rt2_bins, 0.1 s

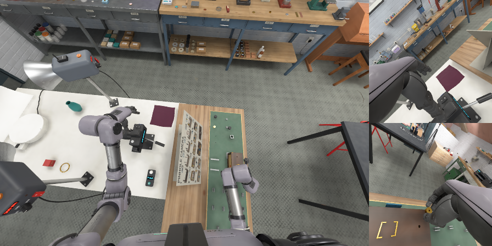R 142 -367 116, 0 0 -100, -60 -80 0, 14, tips 15 31 124, 22 61 125, 5 61 125, -12 43 56, -28 40 51. L 481 270 320, 0 0 -100, -94 34 0, 96, tips 15 12 123, 26 -105 124, 5 -106 125, -16 -106 122, -40 -102 103. Base. Head -3 69. Camera 216 -3 939, 36 -2 -93, -5 -100 0

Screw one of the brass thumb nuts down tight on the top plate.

0 128 128 128 128 128 168 198 128 125 128 128 131 128 128 132 128 128 127 130 128 127 130 128 128 128 128 128 128 0 128 128 128 128 128 128 128 128 128 128 128 128 128 128 128 128 128 128 128 128
